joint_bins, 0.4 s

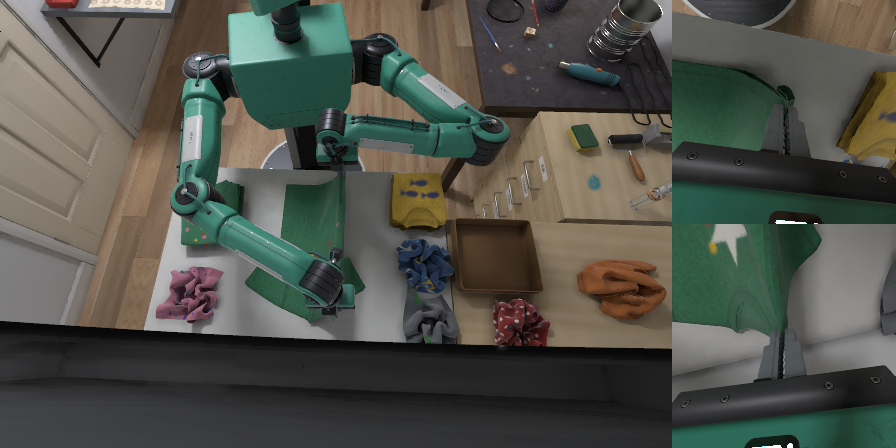R joints 91 5 -80 56 -96 90 -119, 744 29 115, 12 11 -99, 17 98 13, 3. L joints 97 31 -84 135 102 -100 95, 352 101 117, 1 12 -99, 18 98 12, 3. Torso joints 479. Base. Camera 857 22 970, -37 4 -93, 14 99 -1

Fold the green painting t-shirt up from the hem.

128 128 128 128 128 128 128 3 130 128 127 128 129 129 128 3 128 128 128 128
